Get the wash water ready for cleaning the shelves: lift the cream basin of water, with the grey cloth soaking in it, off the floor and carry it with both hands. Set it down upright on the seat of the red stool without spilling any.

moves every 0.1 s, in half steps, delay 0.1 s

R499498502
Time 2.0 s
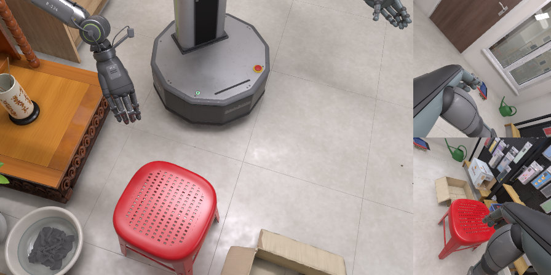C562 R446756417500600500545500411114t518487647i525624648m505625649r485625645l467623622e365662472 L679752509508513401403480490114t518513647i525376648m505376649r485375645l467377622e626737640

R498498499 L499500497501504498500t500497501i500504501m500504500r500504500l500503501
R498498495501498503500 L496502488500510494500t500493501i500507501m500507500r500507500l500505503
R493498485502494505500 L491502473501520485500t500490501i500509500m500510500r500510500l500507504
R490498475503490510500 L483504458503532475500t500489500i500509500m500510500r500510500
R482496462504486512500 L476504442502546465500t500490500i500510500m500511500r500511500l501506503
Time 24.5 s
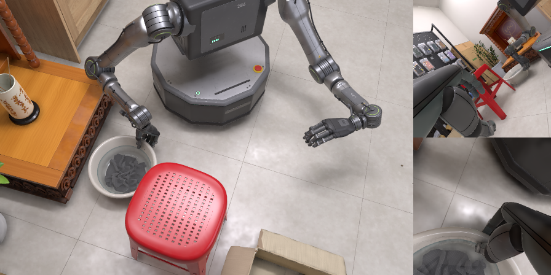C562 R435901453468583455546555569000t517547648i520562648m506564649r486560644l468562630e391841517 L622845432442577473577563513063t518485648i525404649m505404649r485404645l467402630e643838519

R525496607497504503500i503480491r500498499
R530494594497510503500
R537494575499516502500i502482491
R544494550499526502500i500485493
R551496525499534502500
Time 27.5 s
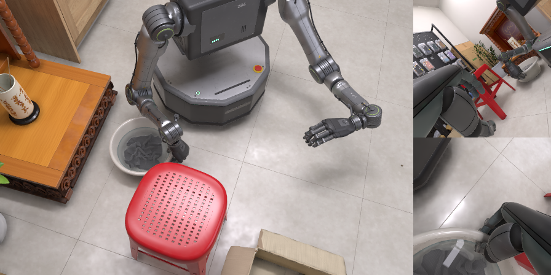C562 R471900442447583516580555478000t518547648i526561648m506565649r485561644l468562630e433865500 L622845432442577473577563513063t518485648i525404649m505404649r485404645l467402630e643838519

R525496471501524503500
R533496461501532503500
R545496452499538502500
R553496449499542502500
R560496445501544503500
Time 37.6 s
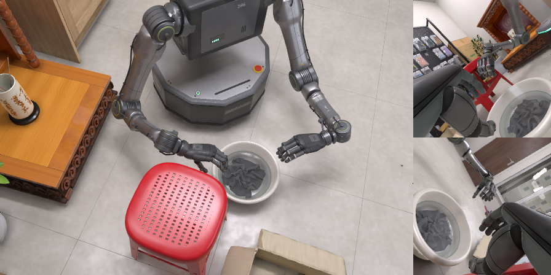C562 R520861406541584464591463518062t518516648i525596649m504596649r486596645l467598630e422855474 L596862422443576471576563515063t518485648i525404649m505404649r485404645l467402630e622848514

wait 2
R502502501 L500504500
R502516501e504520499 L500516500e501516498
R500534500e503538499 L500534500e501534498
R500552500e502552501 L500552500e501550498
R500564500e504558506 L499564502e498554499
R499560502e504558506 L499560502e498554499
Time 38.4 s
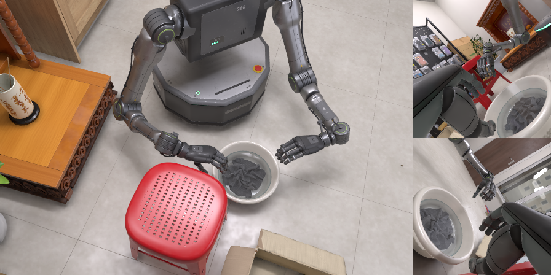C562 R520867406541584464591463518062t518516648i525596649m504596649r486596645l467598630e423860475 L596867422443576471576563515063t518485648i525404649m505404649r485404645l467402630e622853514

R499554502e503556503 L499556502e500552500
R500548500e503554499 L500550500e501552498
R500548500e501554498 L500548500e501552498
R500540500e498552493 L500540500e503552497
R500526500e499538491 L502526501e503538497
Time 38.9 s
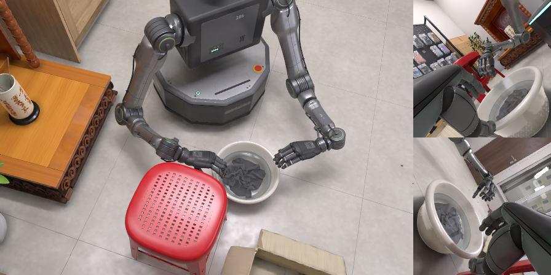C562 R520879406541584464591463518062t518516648i525596649m504596649r486596645l467598630e423871475 L596879422443576471576563515063t518485648i525404649m505404649r485404645l467402630e621864514

L502510501
hold
hold
hold
R501506503t500504500i500497500m500497500r500497500l500499500 L497506501t500498500i500503500m500503500r500503500l500503500
R505512504t500506500i500495500m500495500r500495500l500497500 L495514502t500496500i500505500m500505500r500505500l500505500
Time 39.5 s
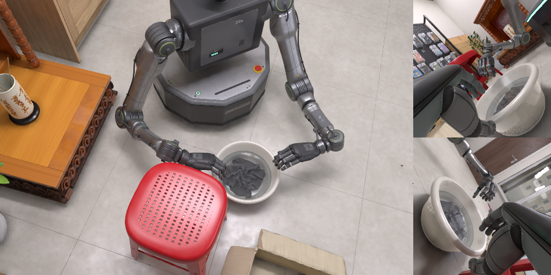C562 R520882406541584464591463518062t518516648i525596649m504596649r486596645l467598630e423876474 L597883422443576471576563515063t518485648i525404649m505404649r485404645l467402630e622869514

R509526505m500495500r500495500 L490526503t500496500i500505500m500505500r500505500l500505500
R512540507t500504500i500495500m500495500r500495500l500497499 L487540502t500496500i500505500m500505500r500505500l500504500
R516552508t500503500i500498500m500499500l500495500 L483552500t500496500
R521560507t501516498i500492499m500496499 L479558499m500501500
R521560506t499500500i500499500m500499500l500498500 L480558497t500488498i500507499m500503499
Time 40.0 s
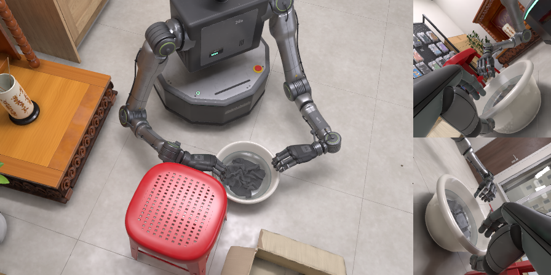C562 R522888407541584464591463518049t518522648i525589649m504589649r486589645l467593630e427879478 L595889422442576471576563514050t518479648i525412649m505411649r485411645l467408630e619870514

R519556505t500506500i500496500m500497500 L482552498t499499500i501500500m499500500
R513542505t499493501i500503501m500501501 L486540497i500498500m500500501
R509528503502500501500 L490528498m500499501
R506514502m500501500
L497506501
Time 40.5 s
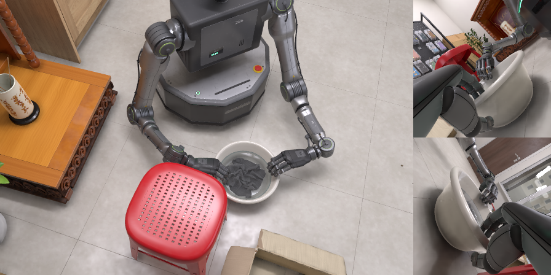C562 R525899408541584464591463518044t518525648i525587649m504588649r486589645l467591630e434883484 L591899422442576471576563515047t518476648i525412649m505412650r485411645l467408630e616871514

hold
Rt500502500i500498500m500498500r500498500l500498500 Lt500498500i500501500m500503500r500502500l500502500
Rt500505500i500494500m500495500r500495500l500495500 Lt500494500i500505500m500506500r500505500l500505500
Rr500495500l501495500 Lm500506500r500505500l500505500
Rt500504500i500494500m500495500r500495500l501495500 Lt500495500i500505500m500506500r500505500l500505500
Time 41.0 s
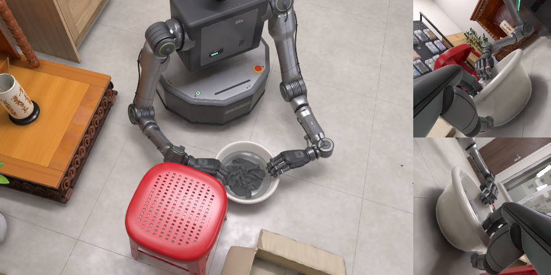C562 R526900408541584465591463518042t518526648i525586649m505586649r486587645l467589630e435884485 L591900422443576471576563515043t518475648i525413649m505415650r485413645l467411630e616871514

Rt500503500i500494500m500495500r500495500l500495500 Lt500496500i500505500m500506499r500505500l500505500
Rt500503500i500494500m500495500r500495500l500495500 Lt500496500m500506499r500505500l500505500
Rt500503500i500494500m500495500r500495500l500495500 Lt500496500i500505500m500506500r500505500l500505500
Rt500504500i500494500m500495500r500495500l500495500 Lt500495500i500505500r500505500l501500500
Rt500504500i500494500m500495500r500495500l500495500 Lt500495500i500505500m500505500r500505500
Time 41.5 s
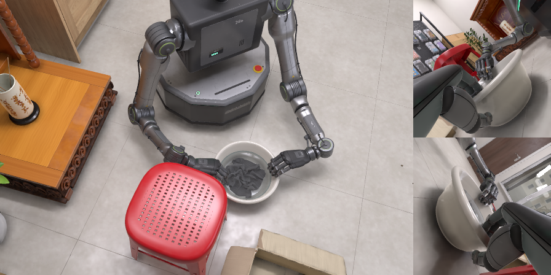C562 R526900408541584464591463518028t518531648i525576649m505578649r486578645l467581630e435884485 L591900422443576471576563514027t518467648i525421649m505425649r485422645l467417630e616871514

Rt500504500i500494500m500495500r500495500l500495500 L500500500502500501500t500495500i500505500m500505500r500505500
Rt500504500i500494500m500495500r500495500l500495500 Lt500495500i500505500m500505500r500502500
Rt500504500i500494500m500495500r500495500l500495500 L500498500t500495500i500505500m500505500r500500499
Rt500504500i500493500m500495500r500495500l500495500 L502498501500500500500t500495500i500505500m500505500
Rt500505500i500494499m500495500r499500500l500495500 Lt500495500i500505500m500501500
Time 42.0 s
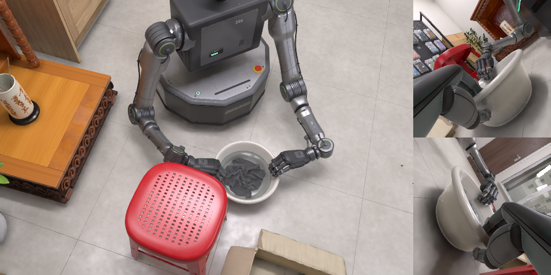C562 R526900408541584464591463518013t518537648i525567650m505570649r486571645l467573630e435884485 L591900422442577471576563515012t518460648i525429649m505432650r485425645l468417630e616871514

Rt500505500i500496499m500495500r500500499l500495500 Lt500495500i500505500m500500499
Rt500505500i500498499m500494500l500495500 Lt500495500i500505500r500499500
Rt500505500m500499499l500496500 Lt500495500i500501500
R498500499t500501500m500498499l501499500 Lt500499499i500503499m500502499
Rt501515494i499490496m501494497r500499500l501498500 Lt501485494i499511496m500506498r500501500
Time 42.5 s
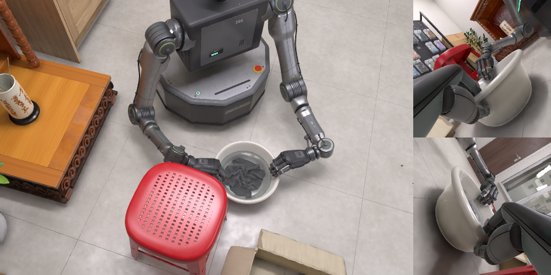C562 R526900408541584464591463518003t518543648i525563650m504565650r485571645l466565630e435884485 L591900422442577471576563515003t518453649i525434650m505431649r485424644l468416630e616871514

Rt503530486i498482492m501489495r500497499l501497499 Lt503471486i499519492m501510496r500503499l500502500
Rt505538480i498476489m501486493r500495498 Lt505462480i498524489m501512494r500505499
Rt504535482r500494498l501496499 Lm501512494l500503500
Ri499477489l502496499 Lt505464481
Lr501505499l500503500
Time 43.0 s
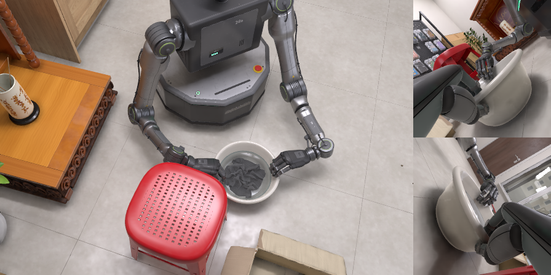C562 R526900408542583464591462519000t518548646i524562649m504564649r485569644l466566631e434884485 L591900422443577471577563515000t518450647i527436649m505433649r485425644l468417630e616871514

Rl502495498 Ll500503499
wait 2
R498496499 L499496502
R498490499 L499492502
R498482499 L501482503
R500474500 L501474503
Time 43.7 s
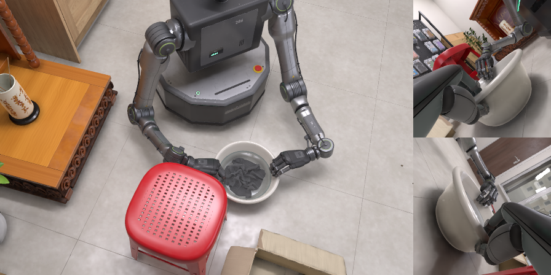C562 R526900408543583464590462519000t519547646i525561649m504563649r485569644l466565630e434884484 L591900422443577471577562515000t518450647i527436649m505433649r486426645l468418629e616871514

R500464500 L502464501
R500460500 L503456499
R499462497 L503458499r500505498l501502500
R499472497t503534483r501494498l503498499 L504460499
L504468501
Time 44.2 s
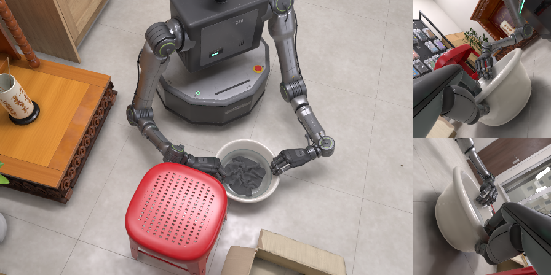C562 R526895408542584465591462519000t519547646i525561649m504563649r485569644l466563630e433883482 L591896422443577472577562515000t519451647i527436649m505434649r486427644l468420629e616871514

hold
R498488499
R498488499
R498488499499504504500
hold
